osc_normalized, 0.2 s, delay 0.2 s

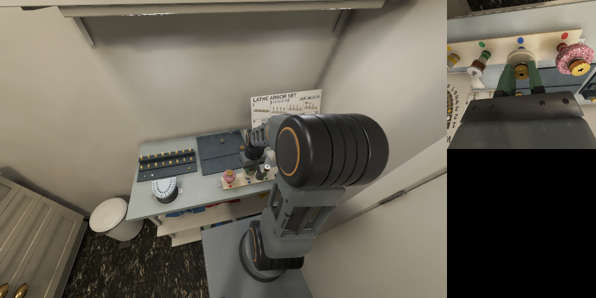R 362 -63 100, 0 0 -100, -6 100 0, 26. Base. Camera 16 148 664, 65 -16 -75, -24 -97 0

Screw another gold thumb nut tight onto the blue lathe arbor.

[0.000, 0.000, 0.000, 0.000, 0.000, 0.000, 0.14, 0.000, 0.000, 0.000]
